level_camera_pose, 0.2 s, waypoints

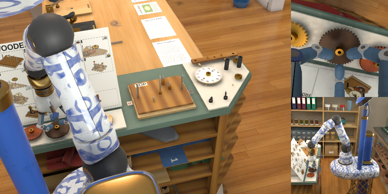R -353 835 838, 1 100 0, -100 1 3, 26, tips 0 -20 133, 19 11 133, -19 11 133. Base. Camera 1788, -3 65 76, 100 5 0
R412709459501600500400501503026t500500500i500500500m500500500 B500500500

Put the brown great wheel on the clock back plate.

R412712459501600500400501503018t500504500i495497500m505497500
